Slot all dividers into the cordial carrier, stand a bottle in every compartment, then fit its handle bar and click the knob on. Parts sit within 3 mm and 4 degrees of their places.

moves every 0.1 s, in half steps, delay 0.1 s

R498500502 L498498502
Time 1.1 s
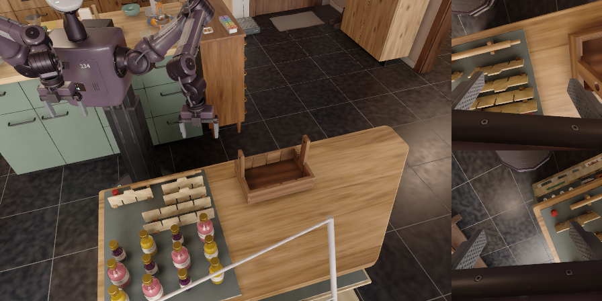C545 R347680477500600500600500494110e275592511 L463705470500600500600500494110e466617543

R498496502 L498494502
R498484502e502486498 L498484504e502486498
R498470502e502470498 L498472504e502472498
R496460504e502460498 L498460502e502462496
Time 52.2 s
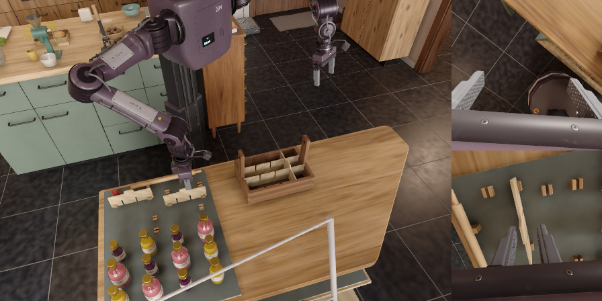C545 R448739440500600500519500402026e387627448 L594699548513599489433500425110e570611625

R484500505
hold
hold
hold
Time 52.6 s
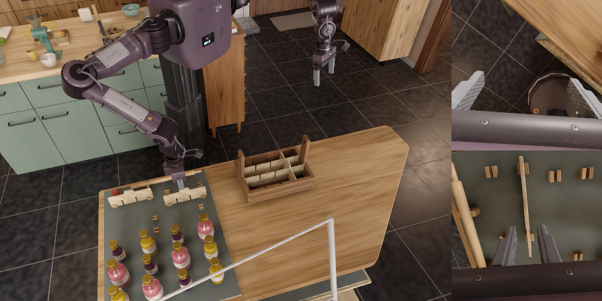C545 R443740440500600500526500403026e383626451 L594699548513599489433500425110e570611625

hold
hold
hold
hold
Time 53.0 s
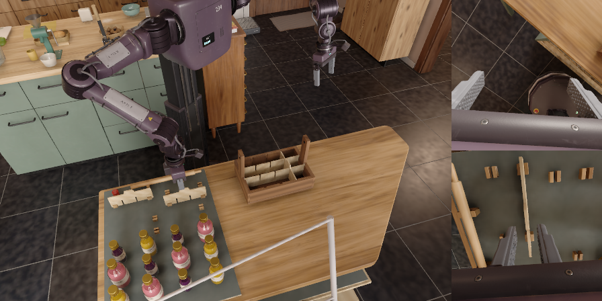C545 R443740440500600500526500403026e383626451 L594699548513599489433500425110e570611625

R504522504
R506546504
R502554502
R500546502
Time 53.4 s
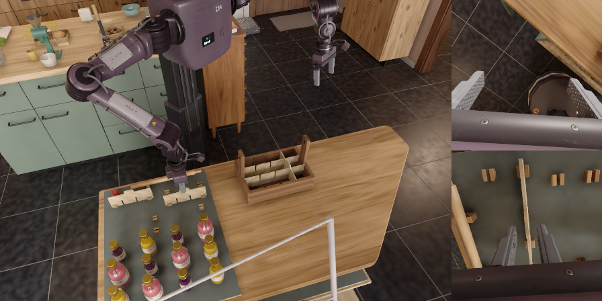C545 R444746441500600500526500403026e387627448 L594699548513599489433500425110e570611625

R498528504
hold
R498498502
hold
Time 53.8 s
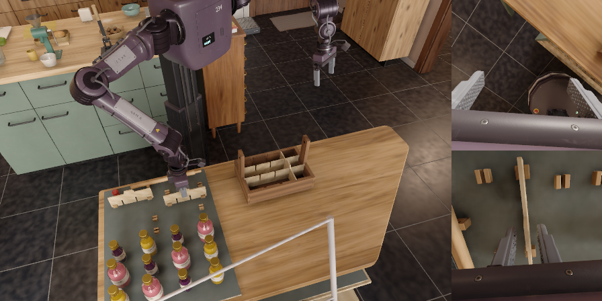C545 R444752441500600500525500403026e391629446 L594699548513599489433500425110e570611625

hold
hold
R502498500
hold
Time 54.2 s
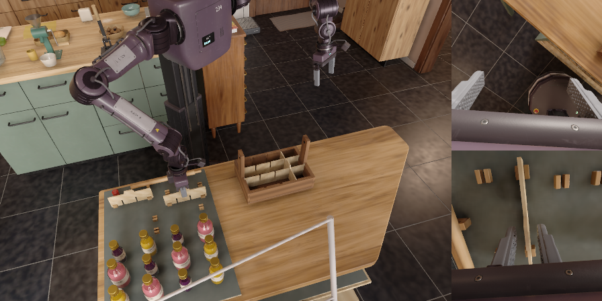C545 R444752441500600500525500403026e391629446 L594699548513599489433500425110e570611625

hold
hold
R498498502500500500474
hold
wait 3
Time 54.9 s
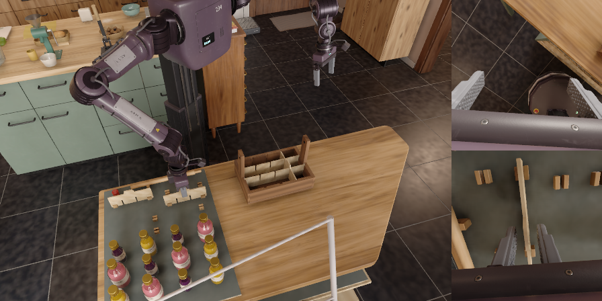C545 R444751441500600500525500403020e391629446 L594699548513599489433500425110e570611625

hold
hold
hold
R500488502
R500470502
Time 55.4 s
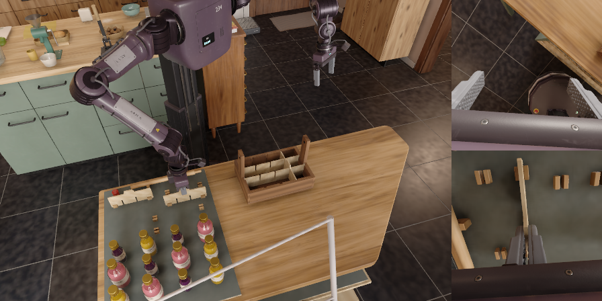C545 R444751441500600500526500403003e390628446 L594699548513599489433500425110e570611625

R508462498500502500500
R522468493500510500500
R546474488500520500500
R567478482500528502500
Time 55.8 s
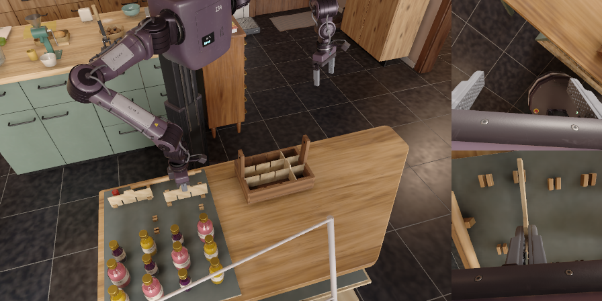C545 R446745440501600500522500403003e389627447 L594699548513599489433500425110e570611625

R583480475500534502500
R589482473498538500500
R587482475498538500500
R585482477500538498500
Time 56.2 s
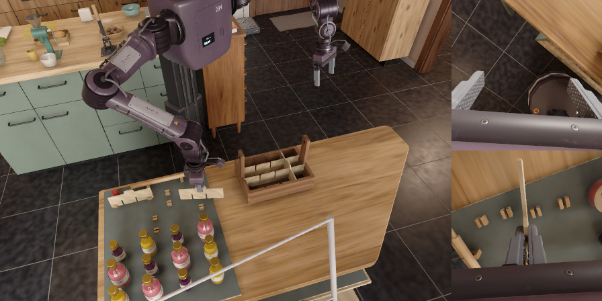C545 R464741434500600500497500400003e403628440 L594699548513599489433500425110e570611625

R583482475500536498500
R585482475498536500500
R587482475498538500500
R587482475500538500500
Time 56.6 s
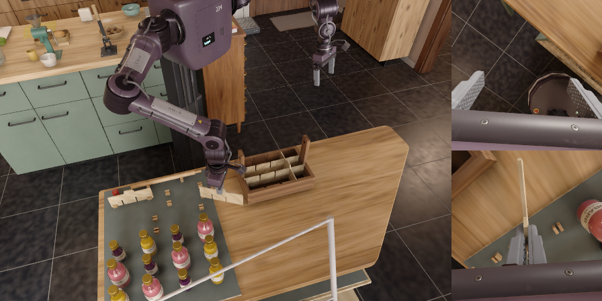C545 R483737429500600500469500405003e419630436 L594699548513599489433500425110e570611625

R585484477500536500500
R581484483500536500500
R578482493498538500500
R576482505498538498500
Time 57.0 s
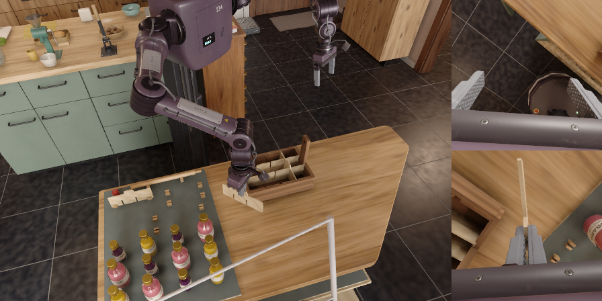C545 R502734424500600501444500417003e436632436 L594699548513599489433500425110e570611625

R573482517498536498500
R569482532500536500500
R564482552500536500500
R555484574500536500500
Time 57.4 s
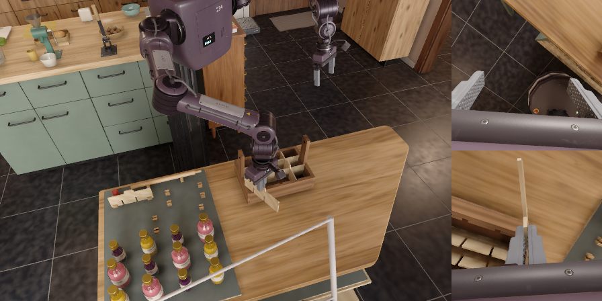C545 R521730429500600500420500440003e454634439 L594699548513599489433500425110e570611626

R543484591500534500500
R534486601500530500500e541500517
R524494605500526500500e541492517
R520502605500524498500e543492519
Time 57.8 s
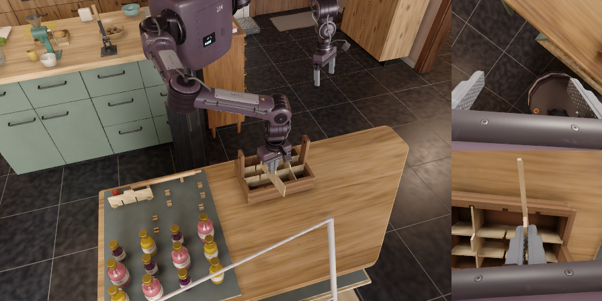C545 R530727446500600500409500459003e460635442 L594699548513599489433500425110e570611626

R515516590500520500500e543498523
R510530560500514500500e535510521
R503530530502508500500
R498514510
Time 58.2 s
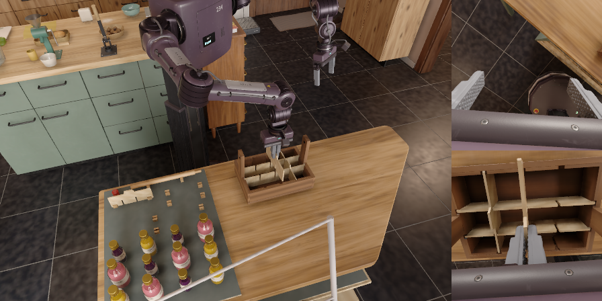C545 R534732466500600499404500473003e468635446 L594700548513599489433500425110e570611626

hold
hold
hold
hold
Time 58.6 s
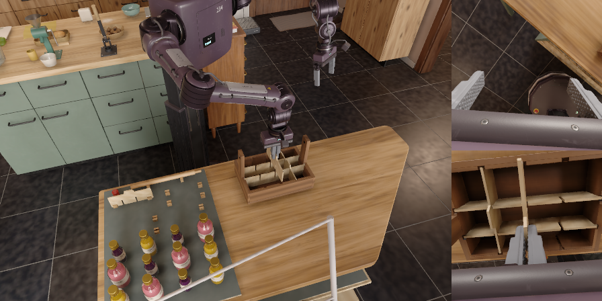C545 R534733466500600500403500474003e468635446 L594699548513599489433500425110e570611626

hold
R494500498
hold
hold
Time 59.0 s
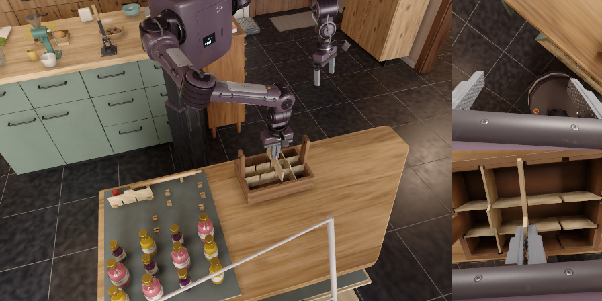C545 R534733466500600500403500474003e468636446 L594699548513599489433500425110e570611626

hold
hold
R498502504494500498500
R498506506488500496500
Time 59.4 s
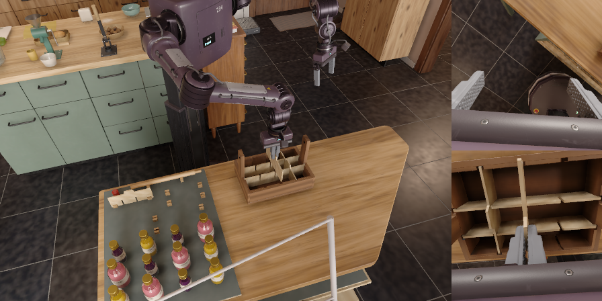C545 R533733466500600499403500474003e468636446 L594699548513599489433500425110e570611626

R496510504490500496500
R494512502494500498500
R494510504
R496508504502500500500
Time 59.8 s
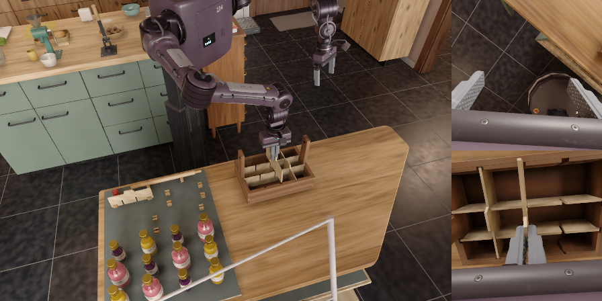C545 R533735467502600493403500474003e469636447 L594699548513599489433500425110e570611626

R498508500506500502500
R500510496510500502500
R500520496508500502500
R498530496506500500500
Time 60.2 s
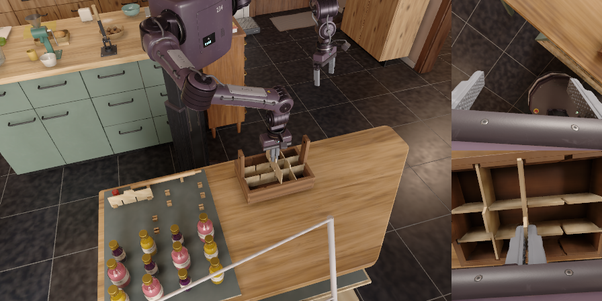C545 R534738467500600498403500474003e469638447 L594699548513599489433500425110e570611626

R496538498
R498540498
R498536500
R496528500
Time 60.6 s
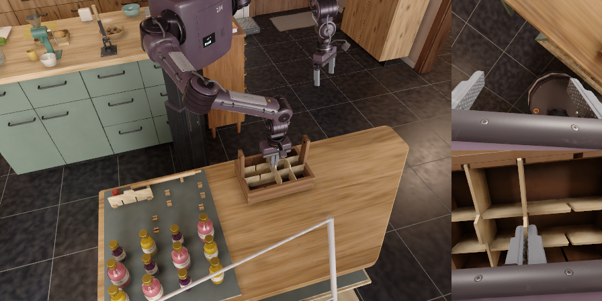C545 R534747466500600500403500474003e470643449 L594699548513599489433500425110e570611626

R496520500
R498512500
hold
hold
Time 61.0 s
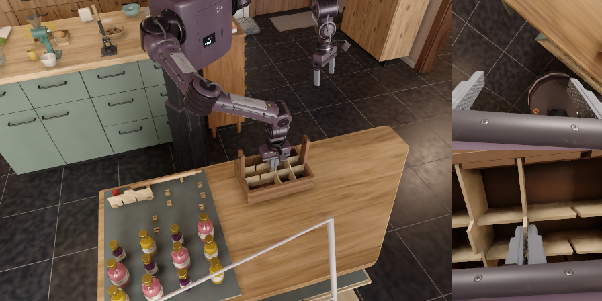C545 R534751466500600500403500474003e470645450 L594699548513599489433500425110e570611626

R496498500500500500523
hold
hold
hold
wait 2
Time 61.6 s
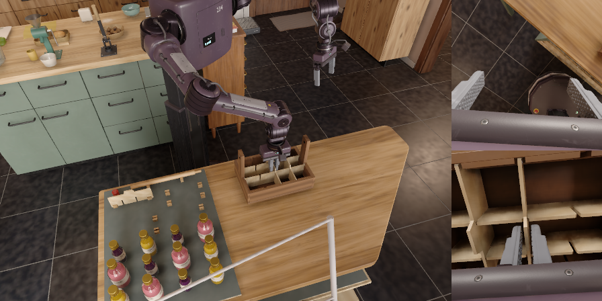C545 R534751466500600500403500474026e470645450 L594699548513599489433500425110e570611626

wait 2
R498496500
R498474500
R496446500
R496426500
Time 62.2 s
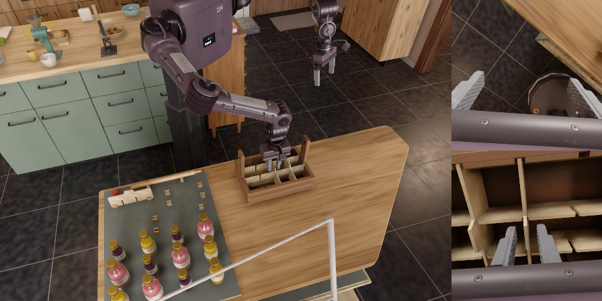C545 R534748467500600500404500474026e470644450 L594699548513599489433500425110e570611626

R492422496
R477442483500494500500
R457470465500486500500
R434490448500478500500e445478470
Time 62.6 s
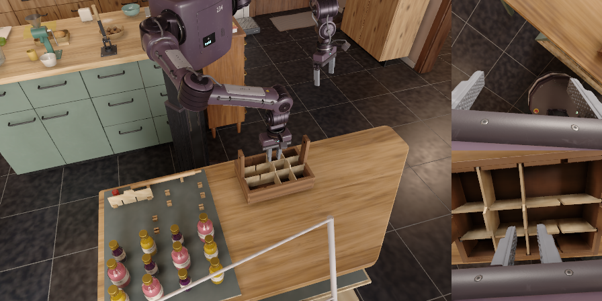C545 R532733465501600500404500472026e466636445 L594699548513599489433500425110e570611626

R418500439500474502500
R410504441502472500500
R406506447502470500500
R406504453500468500500
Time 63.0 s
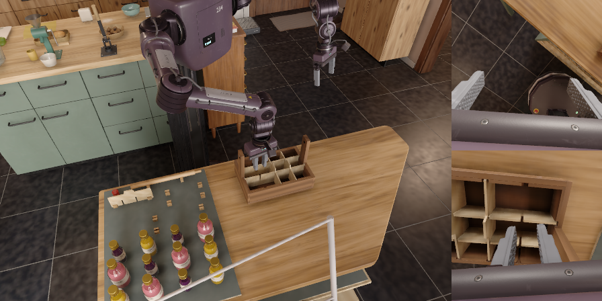C545 R513733451500600500412500452026e444632437 L594699548513599489433500425110e570611626

R403504459500468500500
R401504465500470500500
R397506472500468500500
R397506478500468500500e412488507
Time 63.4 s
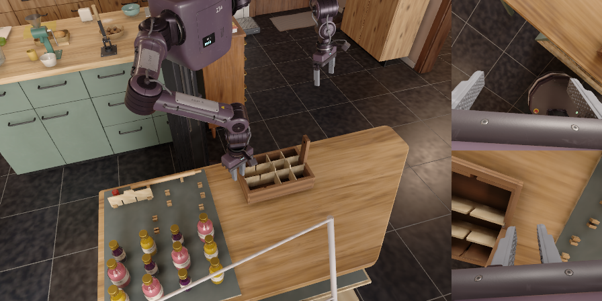C545 R492734442500600500426500432026e424629435 L594699548513599489433500425110e570611626

R395504484500468500500e412484513
R396504492500468500500
R394504498500468500500
R394504500500468500500
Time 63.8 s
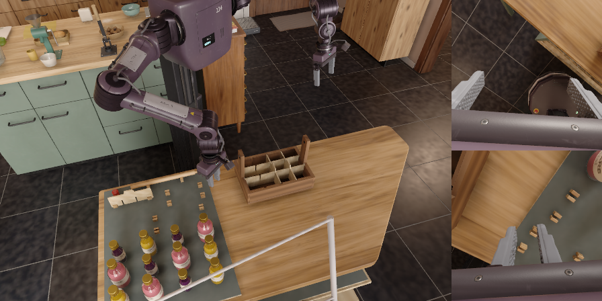C545 R472735439501600500443501418026e408627438 L594699548513599489433500425110e570611626

R394504504500468502500
R394506504498468502500
R394506506500468500500
R394504506500468500500
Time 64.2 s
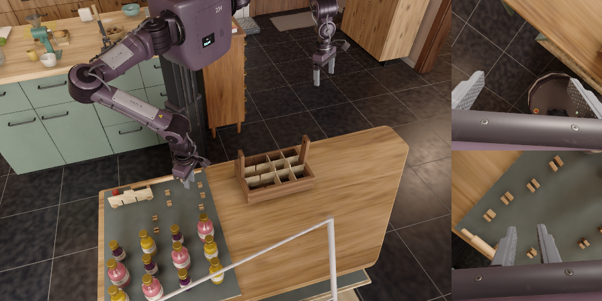C545 R449736439500600500464500407026e386627449 L594699548513599489433500425110e570611625

R394504506500468500500
R394504506500468500500
R396504504500468500500e446488572
R394504504500468500500e454488568
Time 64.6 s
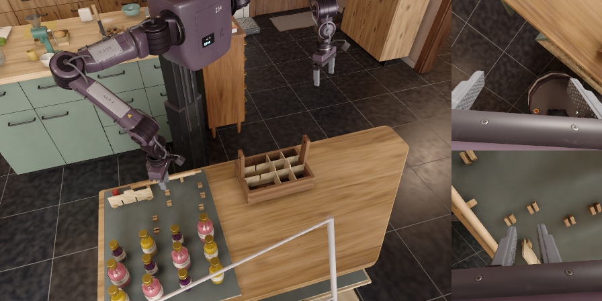C545 R422738440500600500491500400026e367624469 L594699548513599489433500425110e570611625

R396504504500468500500e466480561
R394504506500468502500e474480555
R400504505498470500500
R418504505498476500500
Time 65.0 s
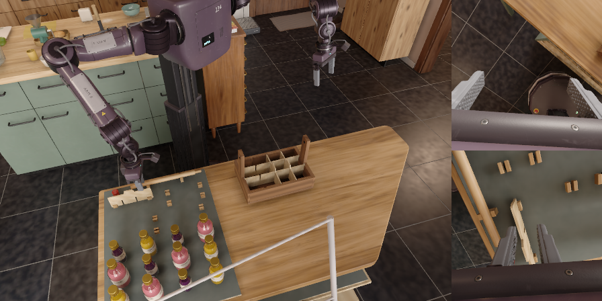C545 R402739440500600501512501401026e361621479 L594699548513599489433500425110e570611625

R442500504500482500500
R470500503500490500500e502484498
R490500500e502492496
hold
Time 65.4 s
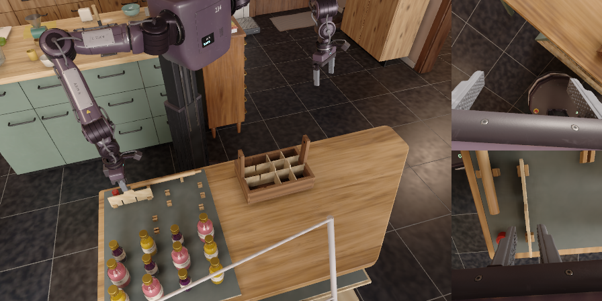C545 R389739440500600500526500403026e360617484 L594699548513599489433500425110e570611625

hold
hold
hold
R500498504
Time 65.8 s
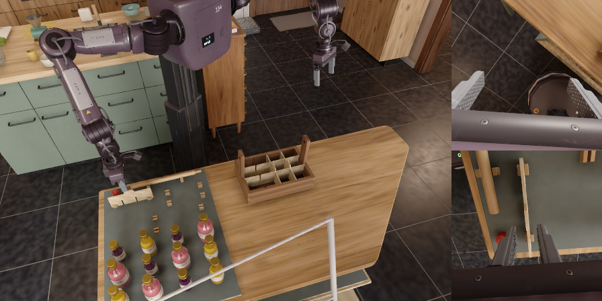C545 R389740440500600500526500403026e360617484 L594699548513599489433500425110e570611625

hold
hold
R504524502e513496468
R504548502e528496437
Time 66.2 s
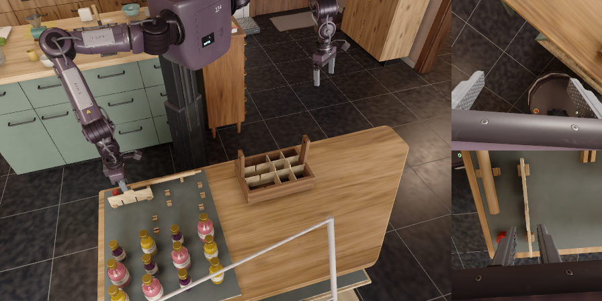C545 R389740440500600500525500403026e360617484 L594699548513599489433500425110e570611625

R502554502e530502437
R500546500e526508449
R498526502e517504469
hold
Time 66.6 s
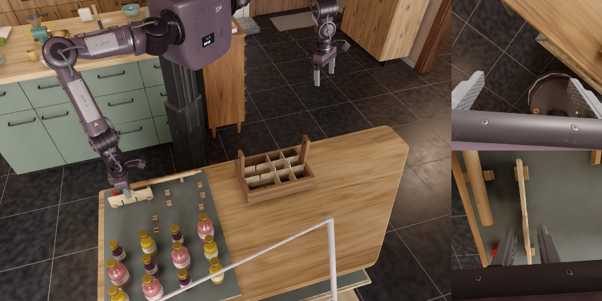C545 R390752440500600500526500403026e366617471 L594699547513599489433500425110e570611625

hold
hold
hold
hold
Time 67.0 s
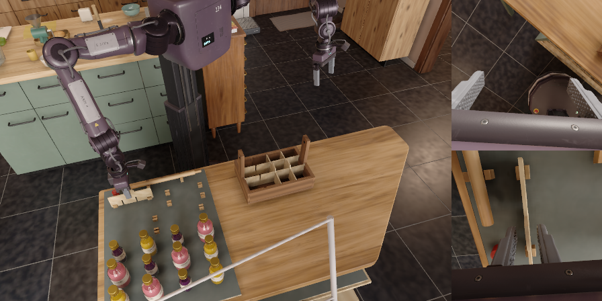C545 R390751441500600500526500403026e366617471 L594699548513599489433500425110e570611625

R502500500
R502500500
hold
hold
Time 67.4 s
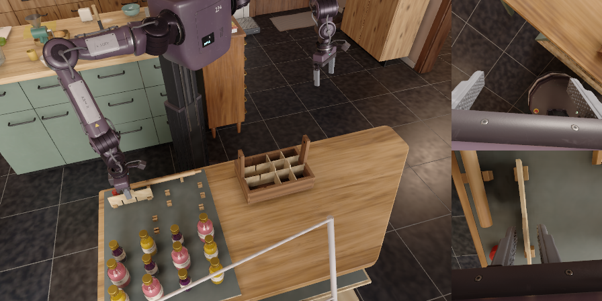C545 R390751440500600500526500403026e366617470 L594699548513599489433500425110e570611625

R500498502500500500474
hold
hold
hold
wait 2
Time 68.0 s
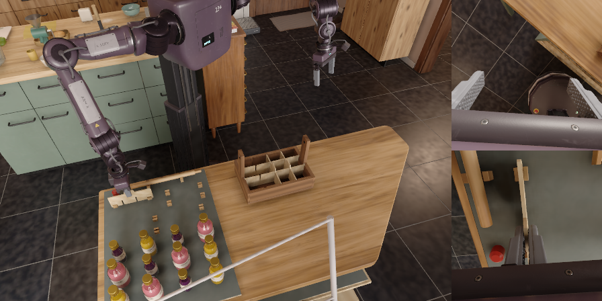C545 R390751440500600500526500403004e366617470 L594699548513599489433500425110e570611625

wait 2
R498496502
R498478502
R502460500e496474512
R516458493500506500500
